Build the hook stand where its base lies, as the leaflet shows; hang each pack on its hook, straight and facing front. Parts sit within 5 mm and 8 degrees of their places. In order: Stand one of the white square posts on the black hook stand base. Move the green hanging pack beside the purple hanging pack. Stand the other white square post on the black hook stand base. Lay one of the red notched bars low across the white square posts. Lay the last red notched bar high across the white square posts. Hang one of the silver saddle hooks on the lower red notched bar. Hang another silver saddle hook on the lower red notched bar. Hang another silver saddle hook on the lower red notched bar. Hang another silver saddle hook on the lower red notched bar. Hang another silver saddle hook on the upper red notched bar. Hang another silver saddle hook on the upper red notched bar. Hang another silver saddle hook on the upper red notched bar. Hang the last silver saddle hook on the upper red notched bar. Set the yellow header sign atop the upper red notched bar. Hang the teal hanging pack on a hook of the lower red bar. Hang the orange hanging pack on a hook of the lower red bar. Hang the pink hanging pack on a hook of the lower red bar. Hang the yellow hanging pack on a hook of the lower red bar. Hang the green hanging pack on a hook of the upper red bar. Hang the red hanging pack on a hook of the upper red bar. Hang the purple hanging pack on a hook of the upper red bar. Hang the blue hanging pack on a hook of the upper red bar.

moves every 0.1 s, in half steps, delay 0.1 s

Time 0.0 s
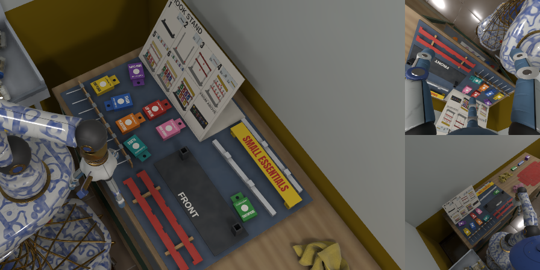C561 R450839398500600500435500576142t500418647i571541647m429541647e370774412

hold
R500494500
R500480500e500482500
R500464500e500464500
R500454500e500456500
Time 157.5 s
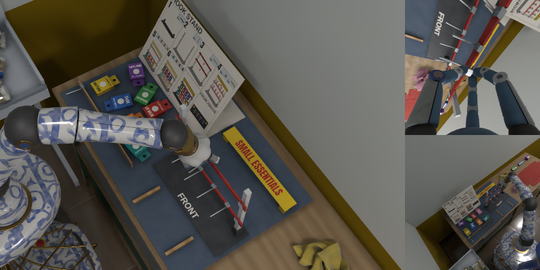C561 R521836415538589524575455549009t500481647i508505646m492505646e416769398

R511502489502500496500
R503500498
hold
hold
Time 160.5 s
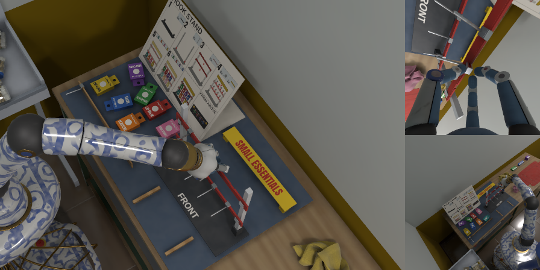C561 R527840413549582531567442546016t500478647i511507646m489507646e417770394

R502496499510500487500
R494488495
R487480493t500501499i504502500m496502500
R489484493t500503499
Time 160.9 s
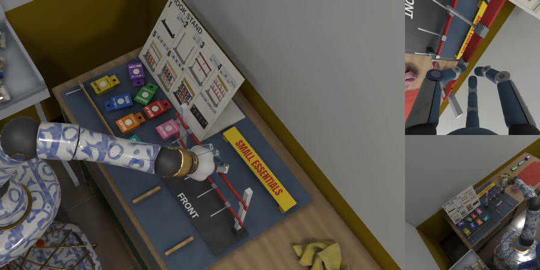C561 R527839413555575536563434542016t500477647i511507646m489507646e414768392

Rt500504499m496502500
R500500500500500500500
Rt500502500
Ri501500500
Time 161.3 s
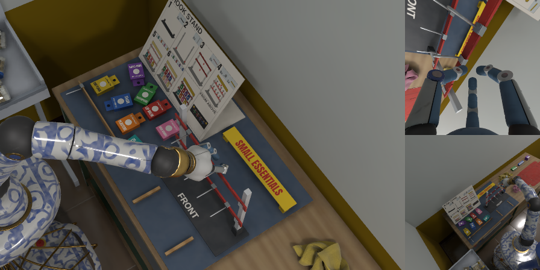C561 R526837412555575536562434542019t500481646i514509646m485509646e413767391

hold
hold
R478492507497498502500t500494500i506503500m494503500
R452486520493496508500
R427492539488494517500
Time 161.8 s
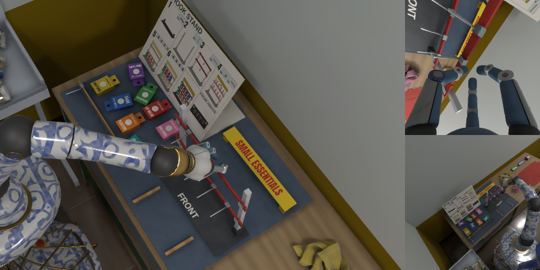C561 R524836413555576535563435543021t500481646i516509646m484509646e411767392

R416506558484492522500
R407518575480492526500
R397524586478492527500
R395528587481492525500
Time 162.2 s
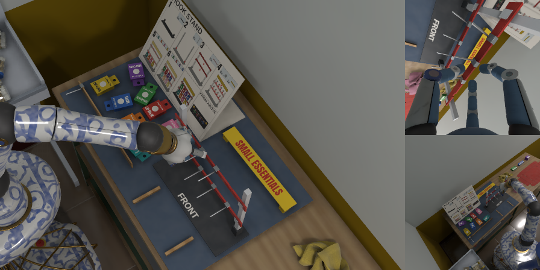C561 R507837424542586529568449552032t500476646i521511646m479512646e402763398

R396530584484492525500
R397532583484492522500
R397534583483494521500
R396534581485494519500
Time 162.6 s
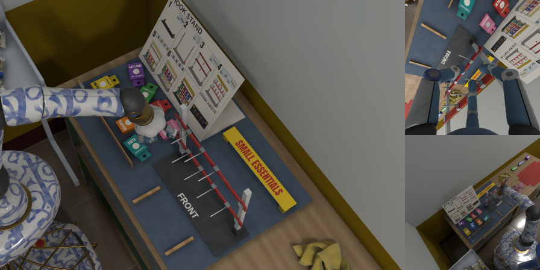C561 R484844441526595519572468561032t500476646i521512646m479512646e395760404

R396534581488496517500
R395536580491498515500
R393538581490498513500
R393538578491500512500
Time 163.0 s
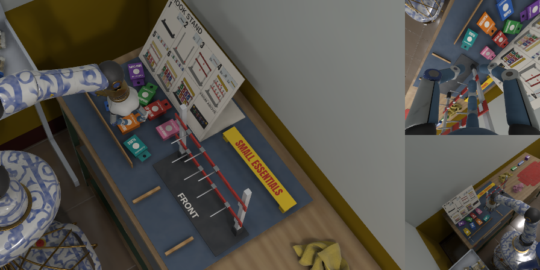C561 R462851458514598510573482566032t500476646i521512646m479512646e392760408

R395538577493500511500
R392540576495500509500
R391540578496502508500
R395540574496504505500
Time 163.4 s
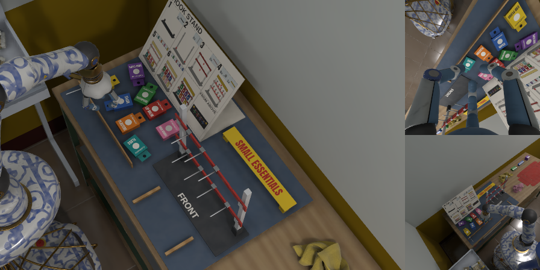C561 R439860475507600504574492566032t500476646i521512646m479512646e392761414

R403538568496504505500e515514542
R413534560498504504500
R425530551500504503500
R453518531
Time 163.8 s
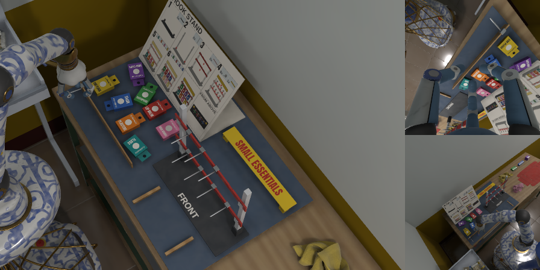C561 R418868490505600501577496564032t500476646i521512646m479512646e394764423

R485506509
hold
R502498499
hold
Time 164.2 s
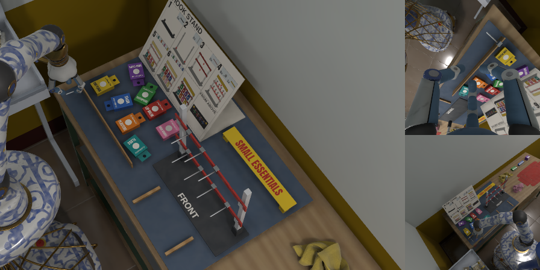C561 R412870494504600501577496564032t500476646i521512646m479512646e394765426

B505497500
B513492500
B522486500
B530481500
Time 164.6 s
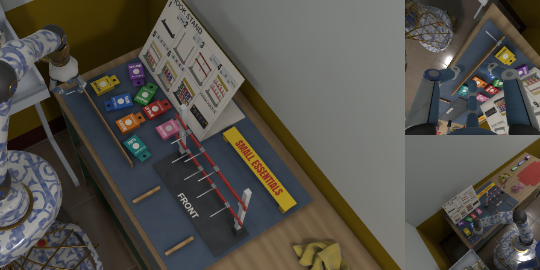C561 R414870494504600501577496564032t500476646i521512646m479512646e397765426

B536477500
B540475500
B542474500
B541474500
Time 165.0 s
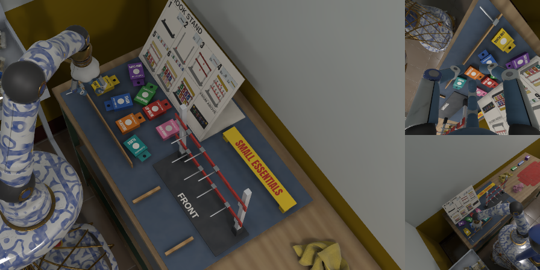C561 R432870494504600501577496564032t500476646i521512646m479512646e414765426

B538476500
B532480500
B525484500
B516490500
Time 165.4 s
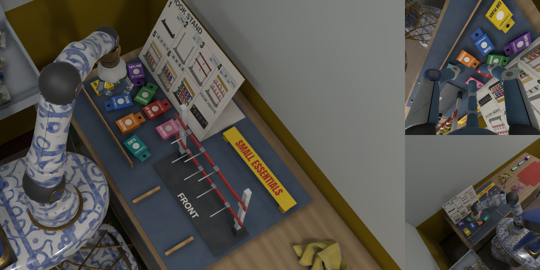C561 R451870494504600501577496564032t500476646i521512646m479512646e433765426

hold
hold
hold
hold
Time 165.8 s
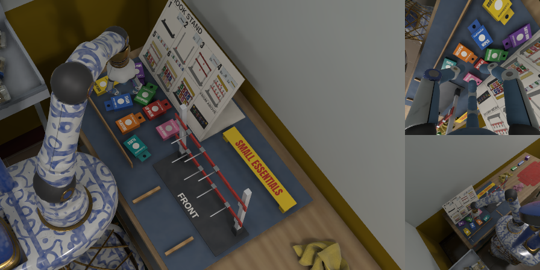C561 R456870494504600501577496564032t500476646i521512646m479512646e438765426

hold
R474512518500502500500
R445526537500504500500
R425536551500506500500
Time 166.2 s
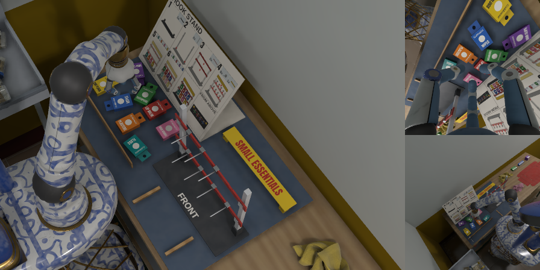C561 R454871496504600501577496563032t500476646i521512646m479512646e438765428

R416540555502506499500
R409544558503508500500
R406550558503508500500
R411554554502508499500
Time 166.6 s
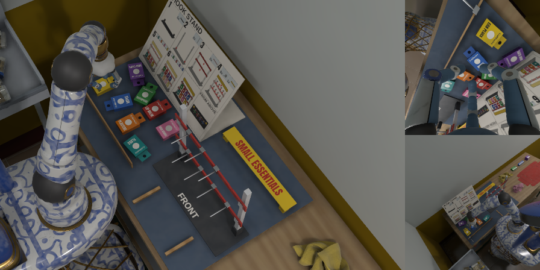C561 R437880507504600501580496559032t500476646i521512646m479512646e435771440

R417556550503506498500
R434556539506506498500
R451552528506504498500
R475530514
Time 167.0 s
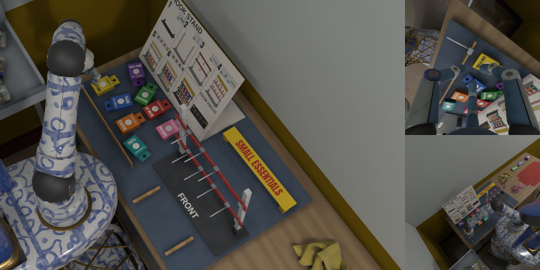C561 R420892518506600503583494555032t500476646i521512646m479512646e429779454

R491510505
hold
R502500499500500500500
hold
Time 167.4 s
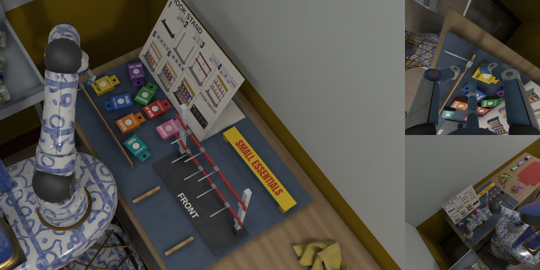C561 R416896520507600504584492554032t500476646i521512646m479512646e427781457

hold
hold
R500518500
R500536503
R501540504
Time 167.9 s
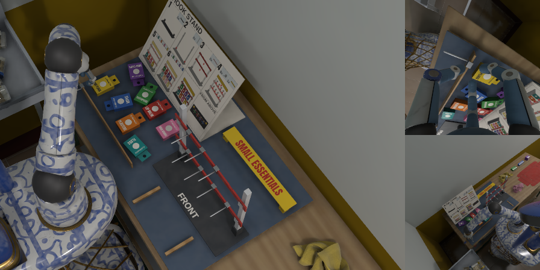C561 R416898520507600504584492554032t500476646i521512646m479512646e427782458

R501532502
R500518500
hold
hold
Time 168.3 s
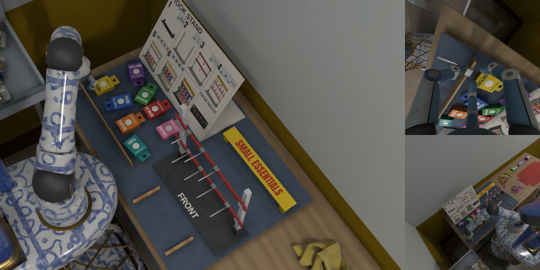C561 R416904521507600504584492554032t500476646i521512646m479512646e426786461

R500500497t500502500i498499500m502499500
Rt500505500i496498500m504498500
R500500500
Rt500504500i496498500m504498500
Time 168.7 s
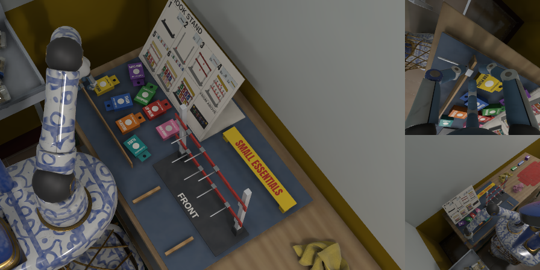C561 R416904521507600504584492554027t500479646i519510646m481511646e426786461

Ri496498500m504498500
Rt500499500i496498500m504498500
Rt500499500i496498500m504498500
Ri496498500m504497500
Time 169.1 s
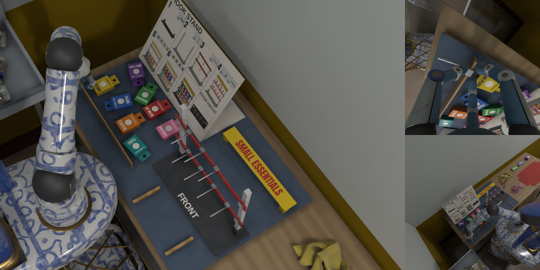C561 R416904521507600504584492554020t500480647i515508646m485509646e426786461

Ri496498500m504497500
Ri496498500m504497500
Ri496498500m504498500
Ri496498500m504498500
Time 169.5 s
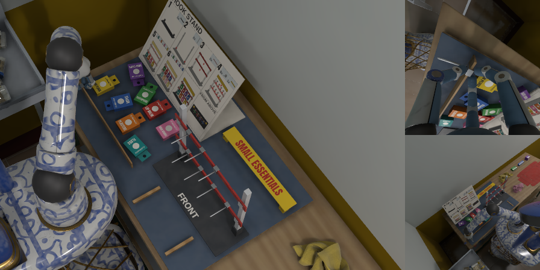C561 R416904521507600504584492554014t500479647i510506647m490506647e426786461

Ri496497500m505498500
Ri496497500m505497500
Rt500501500i499499500m501499500
Rt500505498i496497497m504497497
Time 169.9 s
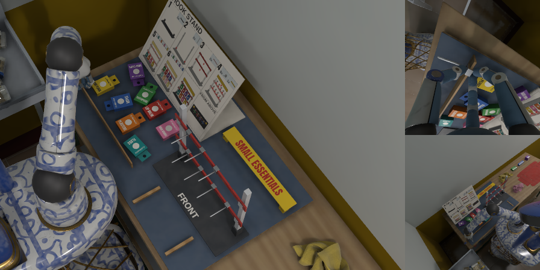C561 R416904521507600504584492554010t500479647i507505647m493505648e426786461

Rt500506498i495497496m505496496
Rt500506498i494496496m506496496
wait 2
R500480500
R502460499
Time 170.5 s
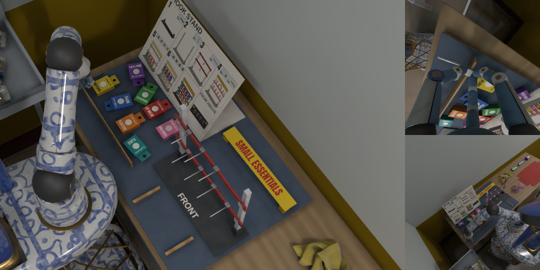C561 R416904521507600504584492554008t500480647i507504646m494504647e426786461

R508444491500498500500
R516436485500498503500
R530428474496496505500
R546420459496494508500
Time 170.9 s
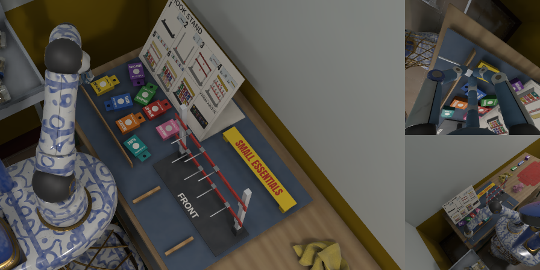C561 R418894519506600504583493555008t500480647i507504646m494504647e428780455

R561420445495492509500
R571422435494490512500
R579426426493490513500
R585430421493490511500
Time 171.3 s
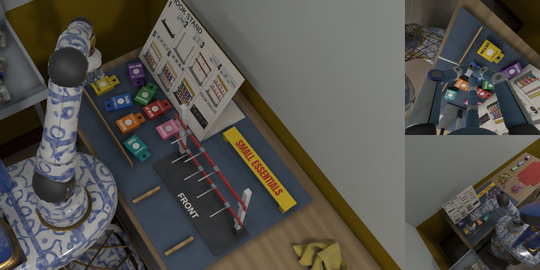C561 R430877508499600502580500560008t500480647i507504646m494504647e434770439

R587436417496490508500
R586440415498490507500
R586444415496492505500
R586448415498494504500
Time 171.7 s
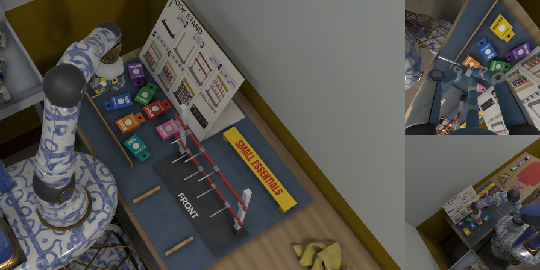C561 R447863490493600499575506565008t500480647i507504646m494504647e434762421

R588452414498494501500
R586456412500496500500
R584458412502496499500
R585460411502498496500
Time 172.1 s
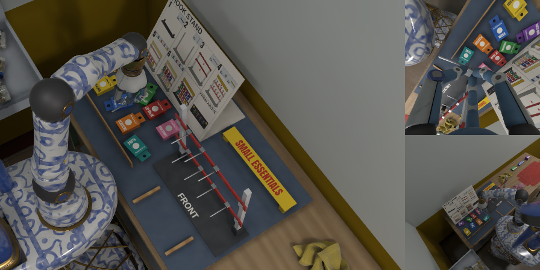C561 R465853472491600499572507568008t500480647i507504646m494504647e429759410

R588462408505500494500
R590464407507502492500
R589466406505502491500
R587468404506504488500
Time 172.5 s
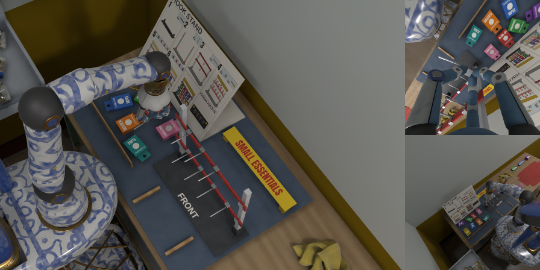C561 R483845453494600504572502569008t500480647i507504646m494504647e425758404

R589470400509506485500
R589474400509506483500
R588478401510508480500
R587480404511510479500
